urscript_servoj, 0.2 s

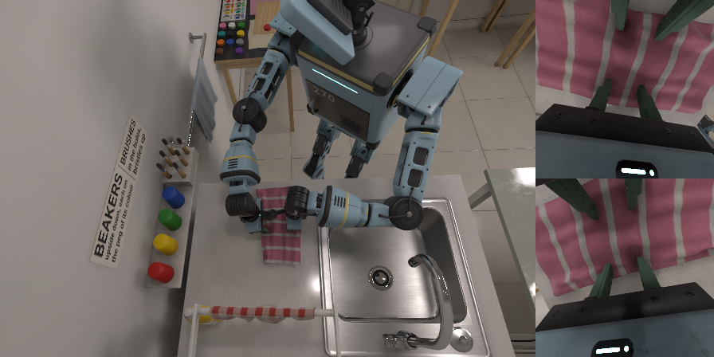R joints 91 -8 -85 34 92 -84 -94, 555 38 926, -17 19 -97, 73 69 1, 43. L joints 74 28 -69 95 63 -90 14, 493 106 925, 11 -11 -99, -73 -69 0, 44. Torso joints 494. Base. Camera 726 361 1975, -27 -37 -89, -66 75 -11
servoj([1.5825, -0.1310, -1.4773, 0.5852, 1.6058, -1.4655, -1.6380]) # right
rq_move(156) # right
servoj([1.3000, 0.4864, -1.2006, 1.6624, 1.1006, -1.5695, 0.2468]) # left
rq_move(152) # left
set_torso([0.494])
set_base([0.000, 0.000, 0.0000])

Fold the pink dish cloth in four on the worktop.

servoj([1.5803, -0.1319, -1.4790, 0.5841, 1.6029, -1.4610, -1.6382]) # right
servoj([1.3002, 0.4850, -1.2020, 1.6596, 1.0987, -1.5684, 0.2460]) # left
set_torso([0.493])
set_base([0.000, 0.000, 0.0003])
